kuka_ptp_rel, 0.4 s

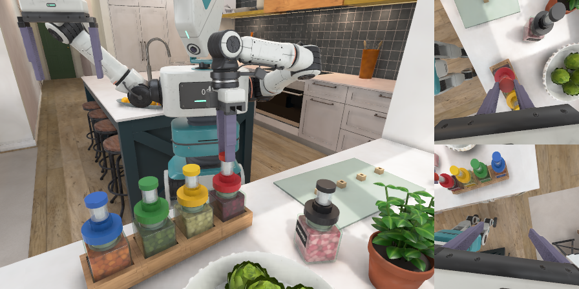R joints -5 136 34 80 -43 115 -162, 342 -378 409, 0 0 -100, 0 -100 0, 128. L joints 114 7 -90 74 -72 98 -14, 481 -6 220, 9 1 -100, 99 13 9, 40. Torso joints 392. Base. Camera 1067 -139 500, -91 17 -39, 18 98 0

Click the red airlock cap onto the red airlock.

L: PTP_REL {A1 -1.78, A2 -1.47, A3 0.38, A4 -5.81, A5 2.38, A6 2.44, A7 -3.57}
L: GRIP(31.7)
